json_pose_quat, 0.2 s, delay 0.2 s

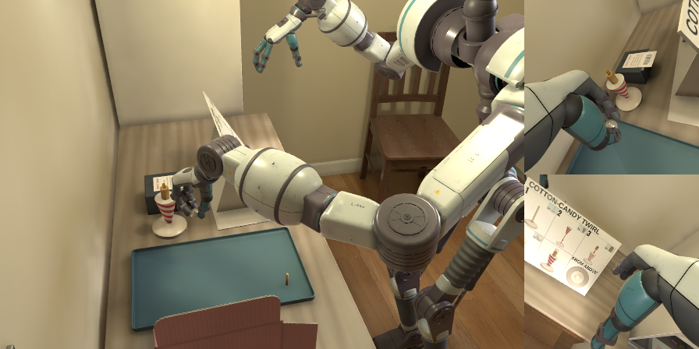R 389 -568 1105, 0 0 -100, 100 0 0, 119, tips 21 -14 152, 30 130 154, 6 130 155. L 792 -70 939, 0 0 -100, -65 76 0, 15, tips 21 -38 153, 33 -70 154, 9 -76 154. Base. Camera 915 956 1759, -24 -79 -57, -96 29 0
{"right": {"position": [0.389, -0.568, 1.105], "rotation": [0.000, 0.707, 0.707, -0.001], "gripper": 0.119, "thumb": [0.021, -0.014, 0.152], "index": [0.030, 0.130, 0.154], "middle": [0.006, 0.130, 0.155]}, "left": {"position": [0.792, -0.070, 0.939], "rotation": [0.002, 0.346, -0.938, 0.000], "gripper": 0.015, "thumb": [0.021, -0.038, 0.153], "index": [0.033, -0.070, 0.154], "middle": [0.009, -0.076, 0.154]}, "base": [0.000, 0.000, 0.000]}

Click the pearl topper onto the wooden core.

{"right": {"rotation": [0.000, 0.707, 0.707, 0.000]}, "left": {"position": [0.834, -0.148, 0.976], "rotation": [-0.001, 0.292, -0.956, -0.001], "gripper": 0.000, "thumb": [0.022, -0.049, 0.151], "index": [0.032, -0.066, 0.153], "middle": [0.008, -0.070, 0.152]}}
